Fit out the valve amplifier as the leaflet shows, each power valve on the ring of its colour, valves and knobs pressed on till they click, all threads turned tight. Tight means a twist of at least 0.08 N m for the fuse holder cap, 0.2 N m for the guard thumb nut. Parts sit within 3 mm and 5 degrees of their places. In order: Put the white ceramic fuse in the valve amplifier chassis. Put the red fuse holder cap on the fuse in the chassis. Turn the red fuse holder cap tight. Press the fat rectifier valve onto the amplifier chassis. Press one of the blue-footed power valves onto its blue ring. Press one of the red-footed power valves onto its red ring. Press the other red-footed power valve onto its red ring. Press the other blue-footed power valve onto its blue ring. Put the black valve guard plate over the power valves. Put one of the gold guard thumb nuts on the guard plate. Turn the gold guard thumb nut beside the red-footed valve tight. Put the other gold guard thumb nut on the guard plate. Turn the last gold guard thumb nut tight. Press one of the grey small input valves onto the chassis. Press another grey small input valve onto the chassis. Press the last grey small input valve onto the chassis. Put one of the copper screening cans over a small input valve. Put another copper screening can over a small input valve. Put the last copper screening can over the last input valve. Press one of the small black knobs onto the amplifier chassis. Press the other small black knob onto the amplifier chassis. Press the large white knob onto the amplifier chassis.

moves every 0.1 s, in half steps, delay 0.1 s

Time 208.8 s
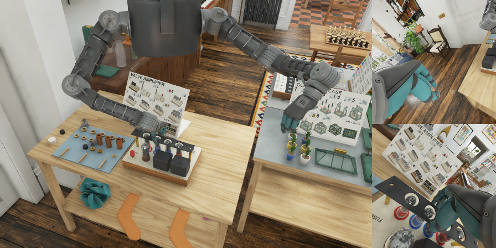C540 R473739512506600501533497594048t515515624i524578625m506578625r490543556e384667513 L597660443495600496577506564004t515467624i516439625m507457574r490460566e601640540

R500518500
R500510500
R500506500
hold
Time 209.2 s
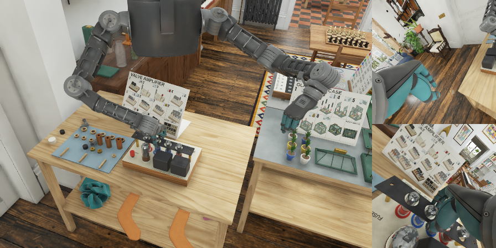C540 R473743512506600501533497594048t515515624i524578625m506578625r490543556e385669514 L597660443495600496577506564004t515467624i516439625m507457574r490460566e601640540

hold
hold
R500502500
R500506500499502498500
R500508500498502497500
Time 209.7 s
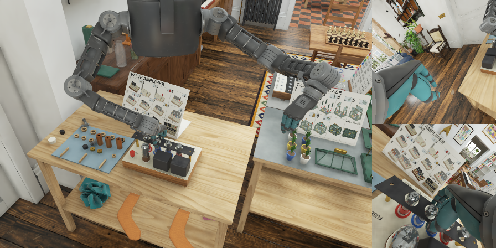C540 R473744512506600501533497594048t515515624i524578625m506578625r490543556e385669514 L597660443495600496577506564004t515467624i516439625m507457574r490460566e601640540

R498506501497500495500
hold
R500500500
hold
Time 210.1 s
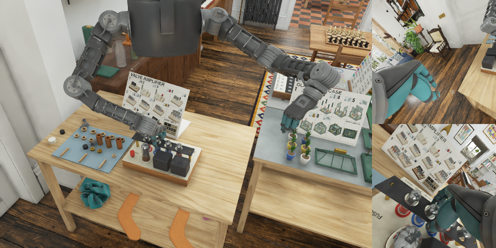C540 R473745512509600500534497594048t514515624i524578625m506578625r490543556e384669515 L597660443495600496577506564004t515467624i516439625m507457574r490460566e601640540

hold
R500502500
R500504500502500499500
R500508500
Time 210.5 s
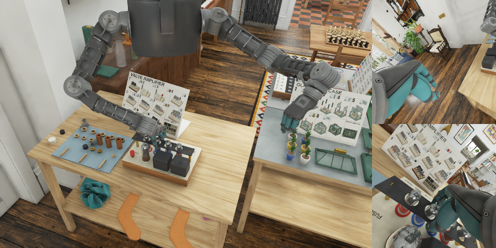C540 R473745512509600500534497594048t514515624i524578625m506578625r490543556e384669515 L597660443495600496577506564004t515467624i516439625m507457574r490460566e601640540

R500510500
R500510500
R500506500
R500504500
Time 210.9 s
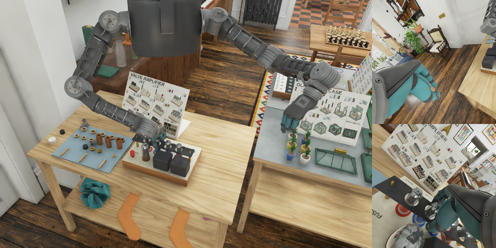C540 R473747512509600501534496594048t514515624i524578625m506578625r490543556e385670516 L597660443495600496577506564004t515467624i516439625m507457574r490460566e601640540

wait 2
R500498500
Rt502520496i499489498m500490497
Rt501507499i499496499m500496499
Rt500499500i500501500m500501500
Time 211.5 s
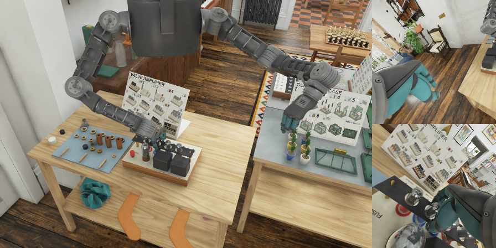C540 R473748512509600501534496594049t515514624i524578625m506578625r490543556e385670516 L597660443495600496577506564004t515467624i516439625m507457574r490460566e601640540

Rt500498500i500504500m500504500
R500500500t500496500i500505500m500505500
Rt500495500i500506500m500506500r500498504
Rt500497500i500503500m500503500r500497506
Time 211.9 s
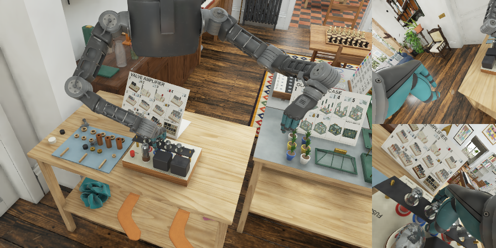C540 R473748512509600500534496594057t515510624i524582625m506583625r490543556e385670516 L597660443495600496577506564004t515467624i516439625m507457574r490460566e601640540

Rt500499500r500497507
Rt500501500r500499505
Rr500500504
hold
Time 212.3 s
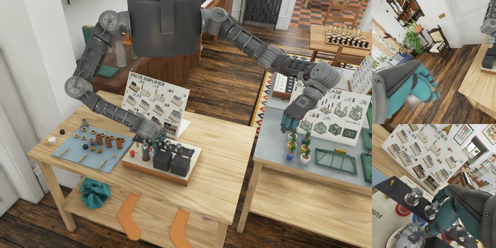C540 R473748512509600500534496594061t514509624i524584625m506585625r490540564e385670516 L597660443495600496577506564004t515467624i516439625m507457574r490460566e601640540

hold
R498494504499500498500
R496486505
R496468505499500498500
R497446502e479476492
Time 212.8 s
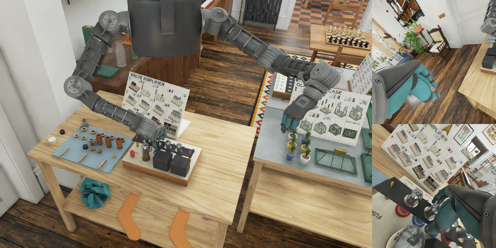C540 R472746513510600500534497594061t514509624i524584625m506585625r490540566e384670516 L597660443495600496577506564004t515467624i516439625m507457574r490460566e601640540

R491428501500504500500e471468490
R481420500500506500500
R461436505501514502500
R437460507501522502500
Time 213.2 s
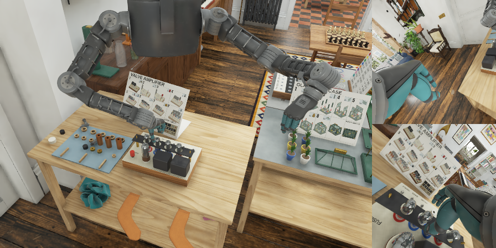C540 R470733513510599499536497593061t514509624i524584625m506585625r490540566e378664515 L597660443495600496577506564004t515467624i516439625m507457574r490460566e601640540

R408494510502534503500
R389518512502540503500
R377534512502544503500
R374538512502546503500
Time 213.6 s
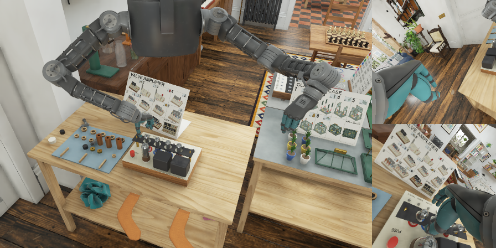C540 R453730515508600498556497583061t514509624i524584625m506585625r490540566e360655525 L597660443495600496577506564004t515467624i516439625m507457574r490460566e601640540

R374540512502546503500
R374542512502546503500
R374540512502546503500
R373540513502546503500
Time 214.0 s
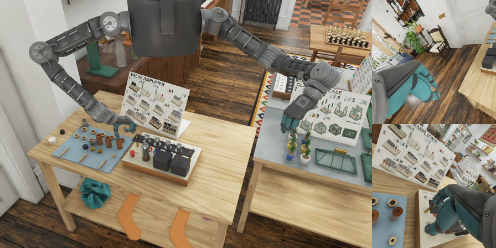C540 R427738517505600498580498560061t514509624i524584625m506585625r490540566e345640540 L597660443495600496577506564004t515467624i516439625m507457574r490460566e601640540

R376542511502544503500
R383546511502542503500
R403554509501536502500
R425562507501528502500
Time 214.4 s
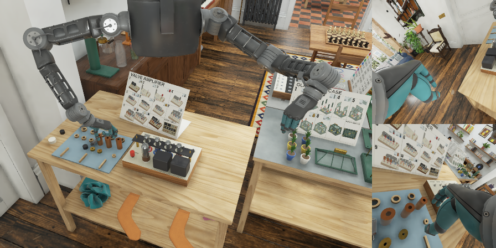C540 R401747519502600499595498531061t514509624i524584625m506585625r490540566e340628547 L597660443495600496577506564004t515467624i516439625m507457574r490460566e601640540

R458566504501516502500
R480564502501508502500
R494550501
R498534501
